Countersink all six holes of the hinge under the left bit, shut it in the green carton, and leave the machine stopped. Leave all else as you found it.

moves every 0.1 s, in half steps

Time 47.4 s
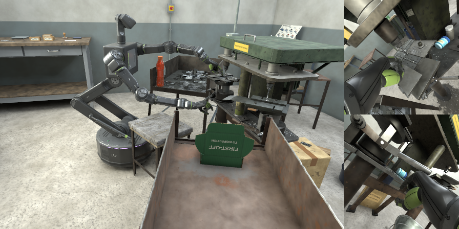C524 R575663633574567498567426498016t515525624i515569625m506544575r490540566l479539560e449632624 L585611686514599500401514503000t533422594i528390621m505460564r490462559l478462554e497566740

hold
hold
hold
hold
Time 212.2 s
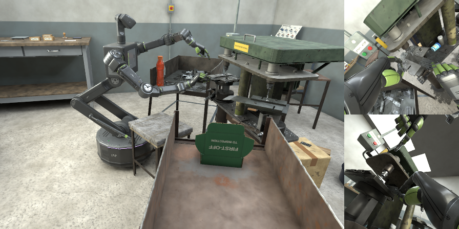C524 R573610661599512487512401502000t515541624i517552626m506545563r490544556l478542551e456624626 L557580688514599500401514502000t533422595i529390621m506460564r490462559l478463555e495552759

R511498508500498500500
R511498508
R511498508
hold
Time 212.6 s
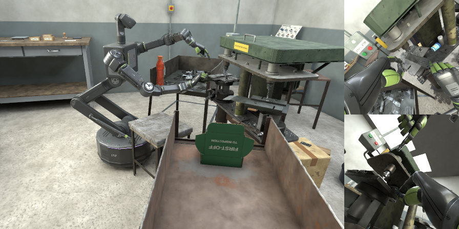C524 R575610662599512488512401502000t515541624i517552626m506545563r490544556l478542551e459623628 L557580688514599500401514502000t533422595i529390621m506460564r490462559l478463555e495552759

hold
hold
hold
hold
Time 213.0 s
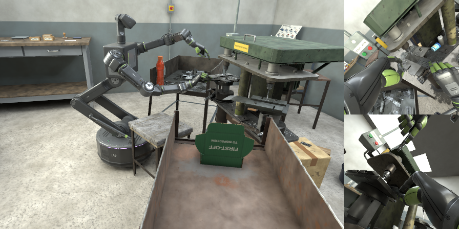C524 R575610662599512488512401502000t515541624i517552626m506545563r490544556l478542551e459623629 L557580688514599500401514502000t533422595i529390621m506460564r490462559l478463555e495552759

hold
hold
hold
hold
